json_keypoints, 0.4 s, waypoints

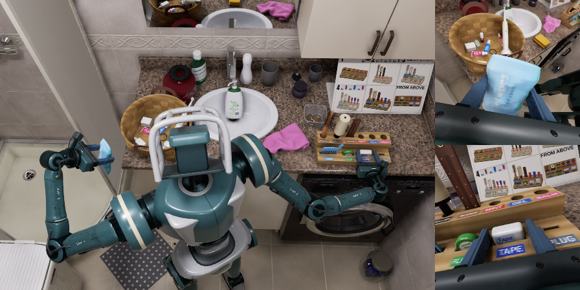R -25 -771 927, 83 -52 -21, -54 -84 0, 62. L 397 200 1131, 14 -77 -62, -98 -18 0, 61. Base. Camera -460 182 2327, 48 -25 -84, -49 -87 -2
{"right": {"points": [-124.3, -707.8, 951.2, -3.0, -735.9, 926.6, -47.1, -805.4, 926.4]}, "left": {"points": [380.3, 292.1, 1206.4, 357.1, 192.7, 1131.2, 437.2, 207.0, 1131.6]}, "base": [0.0, 0.0, 0.000]}

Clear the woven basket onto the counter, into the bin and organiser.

{"right": {"points": [-125.8, -706.8, 951.9, -4.6, -734.9, 927.2, -48.7, -804.3, 927.1]}, "left": {"points": [380.3, 292.1, 1206.5, 358.1, 193.0, 1131.4, 435.9, 206.8, 1131.7]}}
